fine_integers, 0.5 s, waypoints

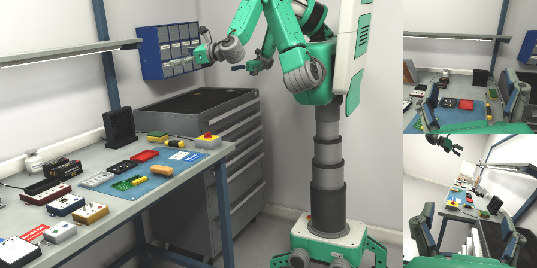R 451 -83 271, 17 98 -7, 98 -16 14, 116. L 410 494 416, 100 4 -7, 6 -97 25, 116. Base. Camera -417 1630 534, 54 -79 -29, -84 -53 -10
45075,-8332,27118,-13341,-12838,-13910,11600,40999,49390,41624,21783,3216,20388,11600,0,0,0

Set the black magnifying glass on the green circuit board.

47188,-11471,26337,-15538,-11339,-14137,7595,40996,49295,41663,21806,3199,20398,11600,-2,-32,-1
